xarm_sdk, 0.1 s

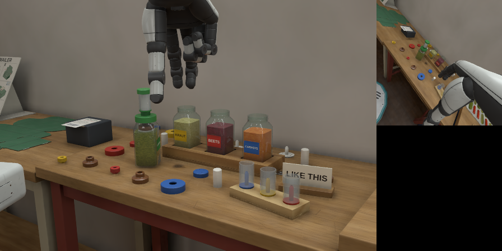R 161 -455 280, 0 0 -100, 100 0 0, 136, tips 21 -14 176, 33 142 178, 9 146 178, -14 57 94, -31 55 85. Base. Camera -568 -695 393, 93 27 -24, 27 -96 -3
arm.set_servo_cartesian([160.5, -454.9, 280.0, 179.9, -0.2, 90.3])
arm.set_gripper_position(850)
arm.move_thumb(21.3, -14.0, 175.6)
arm.move_index(33.0, 141.8, 178.2)
arm.move_middle(8.7, 145.9, 177.9)
arm.move_ring(-13.8, 56.9, 93.7)
arm.move_little(-30.7, 55.3, 85.2)
base.move(0.0, 0.0, 0.0)

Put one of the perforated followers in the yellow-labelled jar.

arm.set_servo_cartesian([200.7, -444.4, 290.5, 179.3, -0.1, 91.3])
arm.set_gripper_position(712)
arm.move_thumb(21.3, 0.0, 176.6)
arm.move_index(34.0, 130.8, 178.2)
arm.move_middle(8.7, 133.9, 177.9)
arm.move_ring(-13.8, 57.0, 93.5)
arm.move_little(-30.4, 55.5, 84.2)
base.move(-0.1, 0.0, 0.0)
